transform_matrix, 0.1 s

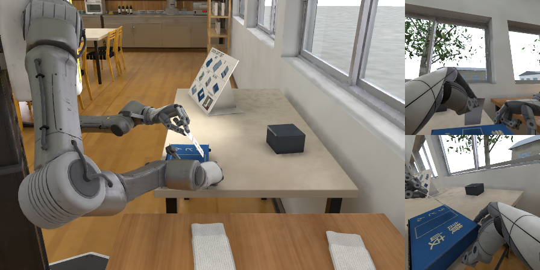R 421 -233 30, 4 70 -71, 99 5 10, 49, tips 11 6 134, 16 96 136, 7 47 80, -10 44 71. L 429 -105 144, 28 -83 -48, -72 15 -68, 0, tips 18 -45 134, 18 -55 135, 7 -48 67, -11 -47 60. Base. Camera 25 -1089 573, 39 83 -39, 90 -43 0
right matrix: -0.104 0.994 0.037 0.421 0.712 0.049 0.700 -0.233 0.694 0.099 -0.713 0.030; gripper: 0.049; thumb: 0.011 0.006 0.134; index: 0.016 0.096 0.136; middle: 0.007 0.047 0.080; ring: -0.010 0.044 0.071
left matrix: -0.634 -0.722 0.277 0.429 -0.532 0.147 -0.834 -0.105 0.561 -0.676 -0.478 0.144; gripper: 0.000; thumb: 0.018 -0.045 0.134; index: 0.018 -0.055 0.135; middle: 0.007 -0.048 0.067; ring: -0.011 -0.047 0.060
base: 0.000 0.000 0.000

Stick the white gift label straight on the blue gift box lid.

right matrix: -0.104 0.994 0.036 0.421 0.712 0.049 0.700 -0.233 0.694 0.099 -0.713 0.030; gripper: 0.050
left matrix: -0.641 -0.716 0.277 0.428 -0.529 0.150 -0.836 -0.103 0.557 -0.682 -0.475 0.138; thumb: 0.023 -0.079 0.116; index: 0.025 -0.021 0.115; middle: 0.007 -0.048 0.068; ring: -0.011 -0.046 0.060
